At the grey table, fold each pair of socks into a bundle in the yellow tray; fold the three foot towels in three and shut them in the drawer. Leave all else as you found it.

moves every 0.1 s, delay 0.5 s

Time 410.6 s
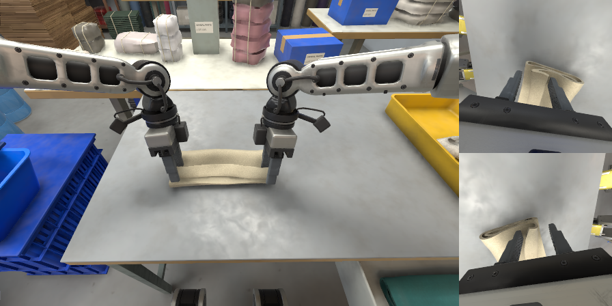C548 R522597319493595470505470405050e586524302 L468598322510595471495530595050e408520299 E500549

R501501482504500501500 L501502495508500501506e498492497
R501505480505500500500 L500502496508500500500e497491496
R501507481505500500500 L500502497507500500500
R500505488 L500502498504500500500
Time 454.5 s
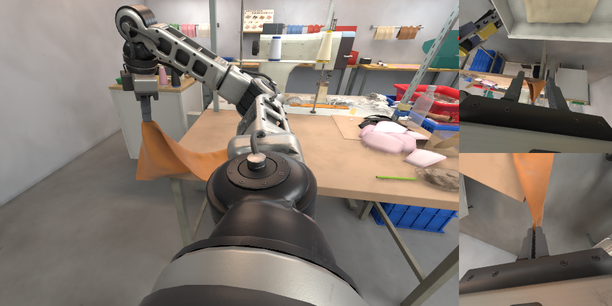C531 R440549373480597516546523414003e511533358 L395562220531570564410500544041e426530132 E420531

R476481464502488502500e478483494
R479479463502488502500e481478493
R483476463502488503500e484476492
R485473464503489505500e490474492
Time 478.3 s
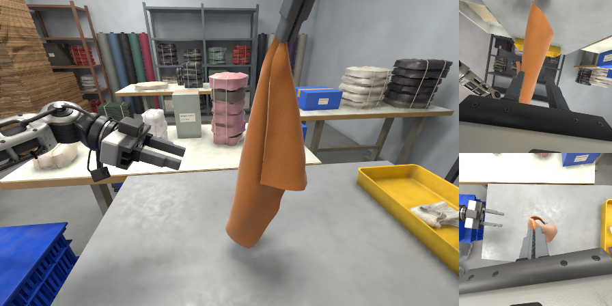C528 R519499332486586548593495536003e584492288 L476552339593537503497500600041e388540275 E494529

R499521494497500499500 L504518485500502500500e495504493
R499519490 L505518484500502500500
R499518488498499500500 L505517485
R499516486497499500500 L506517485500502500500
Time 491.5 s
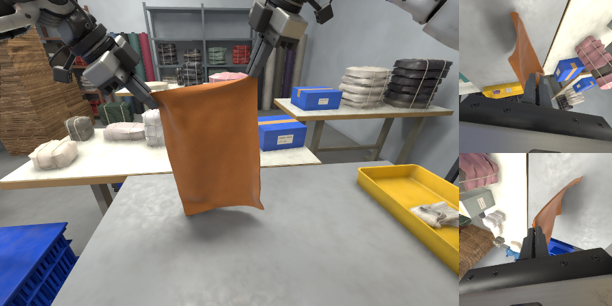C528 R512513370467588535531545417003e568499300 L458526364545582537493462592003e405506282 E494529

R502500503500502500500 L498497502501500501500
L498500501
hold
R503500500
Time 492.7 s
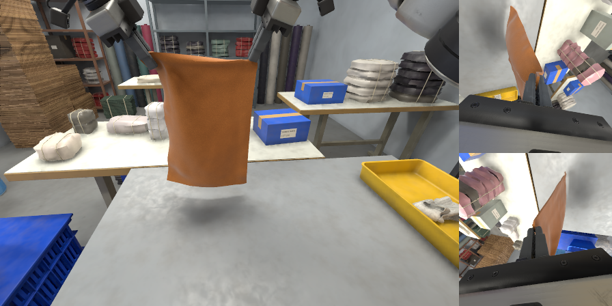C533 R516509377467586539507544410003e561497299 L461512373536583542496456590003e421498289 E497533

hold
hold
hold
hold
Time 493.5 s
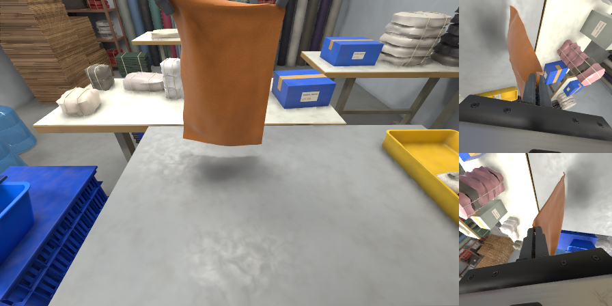C540 R525507377469586541502544410003e565495296 L470510377539583540502456590003e424495294 E500540

hold
hold
hold
hold
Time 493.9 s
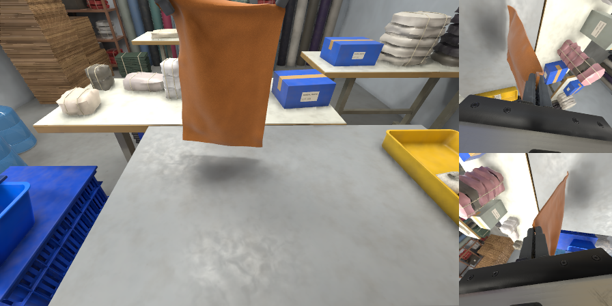C540 R525507377469586541502544410003e565495296 L470510377539583540502456590003e424495294 E500540

hold
hold
hold
hold
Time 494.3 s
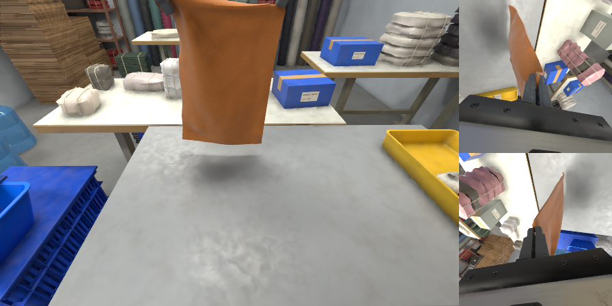C540 R525507377469586541502544410003e565495296 L470510377539583540502456590003e424495294 E500540

hold
hold
hold
hold
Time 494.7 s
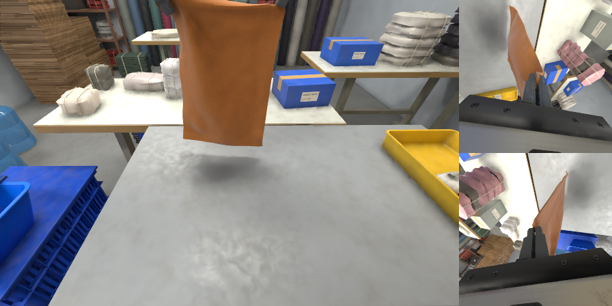C540 R525507377469586541502544410003e565495296 L470510377539583540502456590003e424495294 E500540

hold
hold
hold
hold
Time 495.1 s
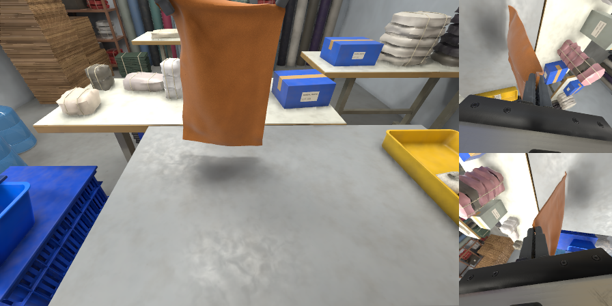C540 R525507377469586541502544410003e565495296 L470510377539583540502456590003e424495294 E500540

hold
hold
hold
hold
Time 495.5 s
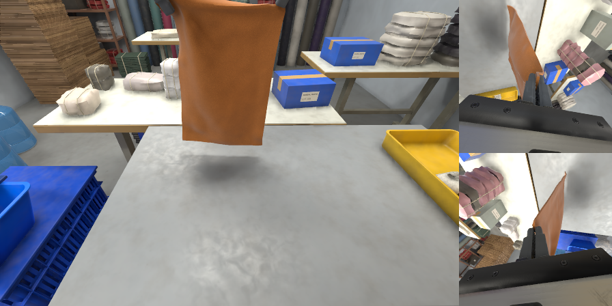C540 R525507377469586541502544410003e565495296 L470510377539583540502456590003e424495294 E500540

hold
hold
hold
hold
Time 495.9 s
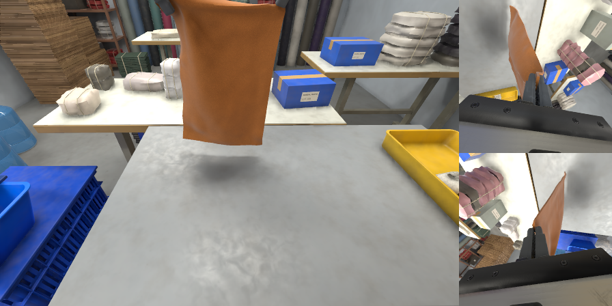C540 R525507377469586541502544410003e565495296 L470510377539583540502456590003e424495294 E500540

hold
hold
hold
hold
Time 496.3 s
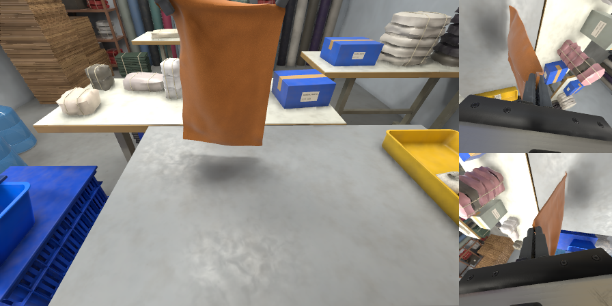C540 R525507377469586541502544410003e565495296 L470510377539583540502456590003e424495294 E500540

R503509500499501498500 L498508500499498500500
R503518499498501498500 L498518500498497501500
R503527497496502499500 L499527499496497503500
R503532493494502499500 L499531494495498504500
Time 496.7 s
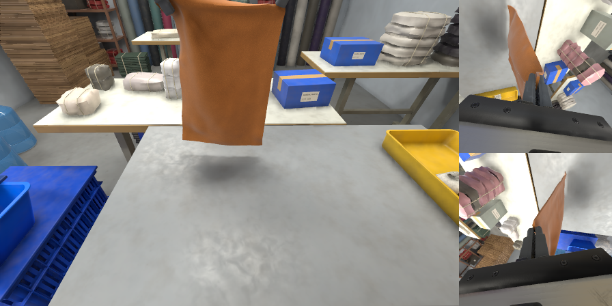C540 R525507377469586541502544410003e565495296 L470510377539583540502456590003e424495294 E500540

R503532486494501499500 L499531487495498504500
R502529480495501498500 L498530481495498504500
R502526476496501497500e526505493 L499526477496498503500
R502524474497500497500e525503492 L500524474497498503500
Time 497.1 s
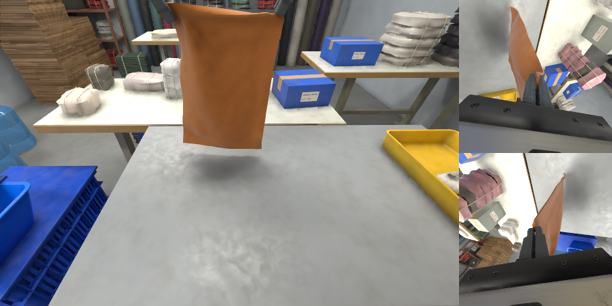C540 R525511377470587540502542409003e567496297 L470515376536585539500458591003e423496295 E500540

R502523472497500497500 L499523472497499503500
R502522471497501497500 L500522471497499503500e482499489
R502521471497501497500 L500521471497499502500e484498489
R502519470497501497500 L500519470497500502500
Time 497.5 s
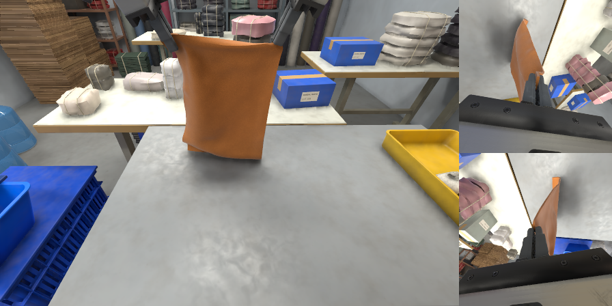C540 R525526369473590533500535406003e580502296 L470529369529590533499465594003e415500293 E500540

R502519469497501497500 L500519469497500502500
R502519470497500497500 L500519470497499502500
R502519470497500497500 L500520470497499502500
R501520470497501497500 L500520470497500502500
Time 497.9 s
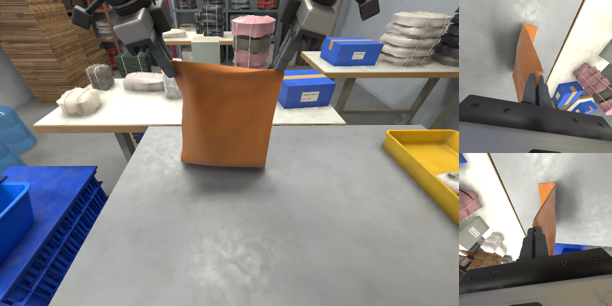C540 R526534359476592531501532405003e587503293 L470537359524592531499468595003e409500290 E500540

R501521470497501497500 L500521470496500502500
R502521470496500497500 L500521470496499502500
R502521470496500497500e507502495 L500522470496499502500
R501522471496500497500e506501495 L500522470496500501500e494501495
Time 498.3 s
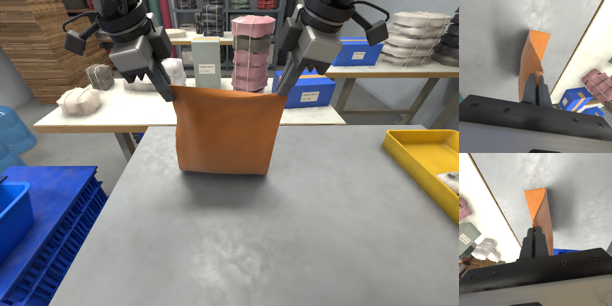C540 R526543345480594528501528404003e595505289 L470546345520594528499471596003e402500285 E500540

R501523472496500497500e505502497 L501523471495500501500
R502524472496500497500 L501524472495500502500
R502526474495500498500 L500526474495500501500
R501527476495500498500 L500528475495500501500
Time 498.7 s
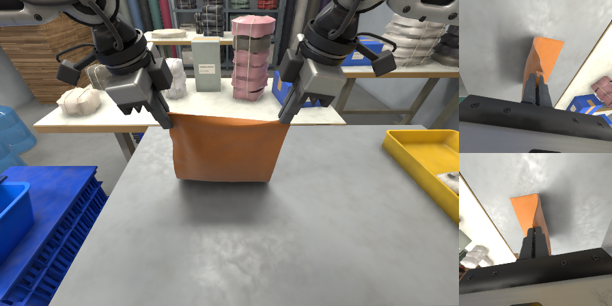C540 R526552332483596524500524403003e599507287 L470555332517596525499475597003e398501283 E500540

R501527476495500498500 L500528476494500501500
R502527475494500498500 L501527476494500501500
R502522472494500498500 L500522472494500502500
R501516470494500497500 L500515469494500502500
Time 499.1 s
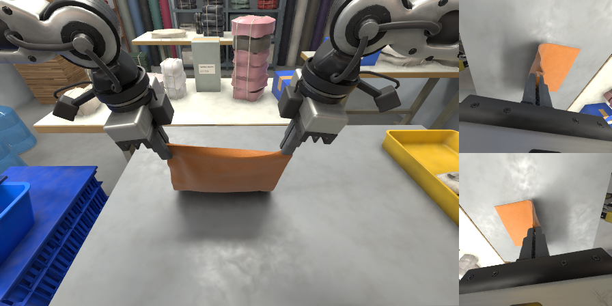C540 R526562321486597519501519402003e602509286 L470565321514597519499481598003e396503282 E500540

R501509473494500497500 L500509473494500501500e501498499
R501505479495500498500e498497500 L500506480495500501500e501497499
R501502489 L501502488
L500500495
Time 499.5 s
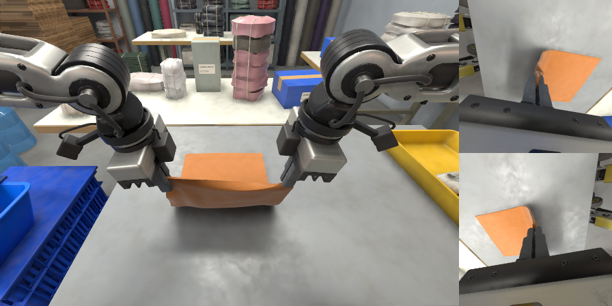C540 R526573310488599511500511401002e603513287 L470576310512599511499489599003e396506283 E500540

R500500499
hold
L500500500
hold
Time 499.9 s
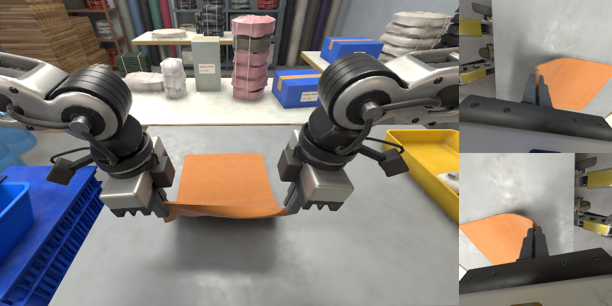C540 R527575302491599505500505400002e602512287 L470579302510599506499494600003e397505283 E500540

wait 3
R501502506498500500500 L500501505498499500500
R501504513496499499500 L500502511496499500500
R501505520494498499500 L500502516494499501500
R501505523494498500500 L500503519493498501500
R500506524493499500500 L500504521492498500500
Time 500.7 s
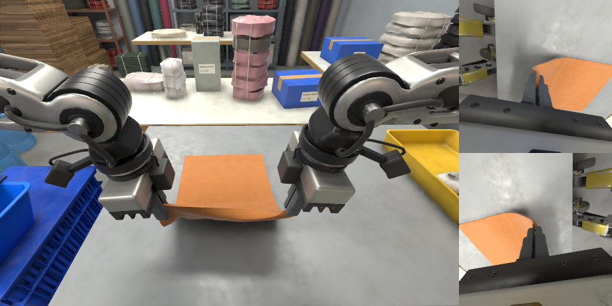C540 R526575302491599505501505400002e602512287 L470579302510599505499495600003e397505283 E500540

R500506525492499499500 L499504522492499500500
R500505525491499499500 L499504522491500500500
R500505524491500499500 L499505522490500500500
R499507524491500499500 L499506522490500500500
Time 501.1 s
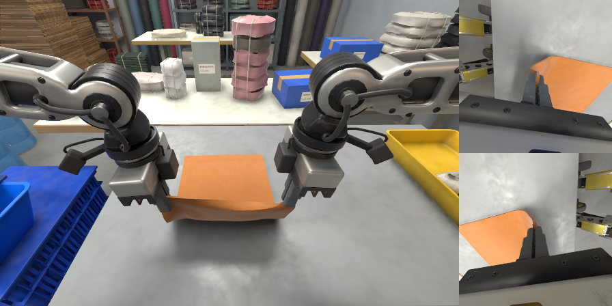C540 R527577308491600498502498400002e601514289 L470579307509600499498501600003e398506285 E500540

R499508524490500499500 L498507522491500500500
R500511522490500500500 L499510521491500499500
R500513521491500500500 L499513519491500499500
R500516519491500499500 L499515517491500500500
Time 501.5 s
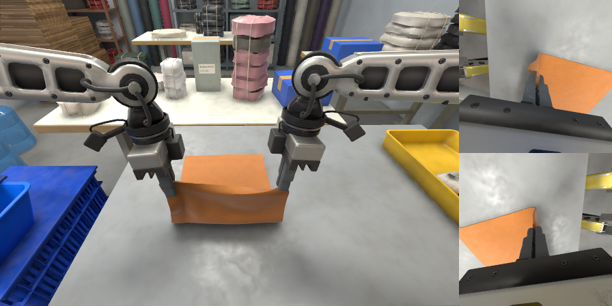C540 R526579320492598483504484401002e594518295 L470581318510598484496517599003e404511292 E500540

R500518517491500499500 L499516516491500500500
R500520515493500499500 L499519514492500500500
R500522513494500499500 L499521512493500500500
R500524510495500499500 L499522509494500500500
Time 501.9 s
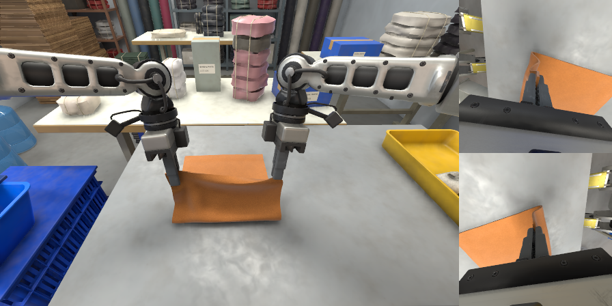C540 R526584330492595469504469405002e585524300 L470586327510595470497531595003e411518298 E500540

R500524509495500499500 L499521508495500500500
R501519508496500499500 L500517506497500500500
R501514505498500500500 L500513504498500500500
R500507502499500500500 L499507502
